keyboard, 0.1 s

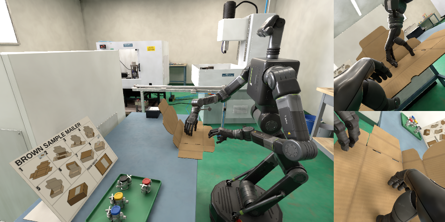R 181 592 1152, 0 100 -1, -52 -1 -85, 73, tips 15 3 124, 21 90 126, 4 90 125, -12 92 122, -28 93 108. L 310 587 1034, -55 79 28, 70 61 -36, 49, tips 15 -16 124, 21 -79 125, 4 -82 125, -12 -81 122, -27 -83 109. Base. Camera 1409, -1 34 94, 100 2 0

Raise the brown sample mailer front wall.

R> f1 middle -1 0 1 L> a10 f6 w2 x3 index 0 1 0
